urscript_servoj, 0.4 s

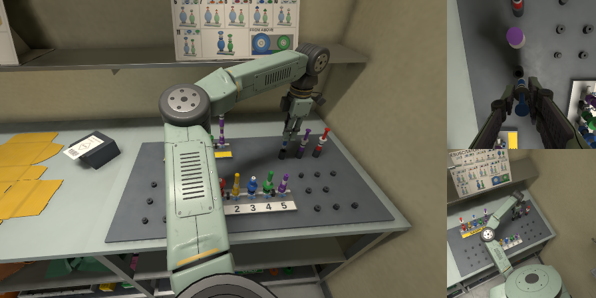R joints -21 109 87 79 72 96 24, 764 -204 137, 0 0 -100, -99 -11 0, 21. Torso joints 558. Base. Camera 239 3 534, 74 3 -67, 4 -100 0
servoj([-0.3629, 1.9013, 1.5237, 1.3860, 1.2541, 1.6764, 0.4150])
rq_move(211)
set_torso([0.558])
set_base([0.000, 0.000, 0.0000])

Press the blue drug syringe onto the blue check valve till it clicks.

servoj([-0.5823, 1.9673, 1.3947, 1.6611, 1.1557, 1.7009, 0.3210])
rq_move(233)
set_base([0.000, 0.000, 0.0001])
